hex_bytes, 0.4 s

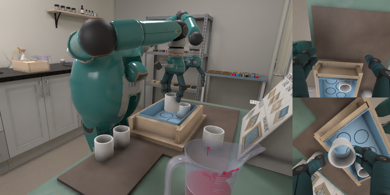R 108 189 672, 0 100 0, -46 0 89, 51, tips 0 -34 145, 12 35 147, -12 34 146. L 259 203 1006, 0 100 0, 88 0 -48, 110, tips 0 64 146, 12 -63 147, -12 -63 147. Base. Camera 1214, 1 28 96, 100 -3 0

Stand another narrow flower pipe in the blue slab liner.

80B84C88F800800800B6F8008008008008008008008008008017FC80380080080020A800800800800800800800800800800800800
